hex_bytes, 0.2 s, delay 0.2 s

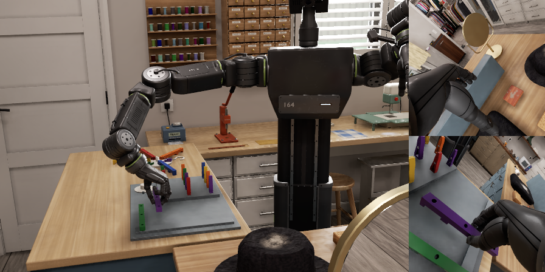R -153 476 1155, -1 100 -1, 99 1 17, 12, tips 13 28 105, 19 52 107, 3 52 107, -8 34 56, -18 33 50. L 447 161 945, 0 100 0, 16 0 99, 81, tips 13 10 103, 18 -89 104, 3 -90 105, -11 -90 102, -24 -88 86. Base. Camera 557, -1 24 97, 100 4 0

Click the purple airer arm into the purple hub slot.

8067FF7CA800800800FFF800800800800800800800800800800800800800800800800800800800800800000800800800800800800800800800800800800800800800800800800
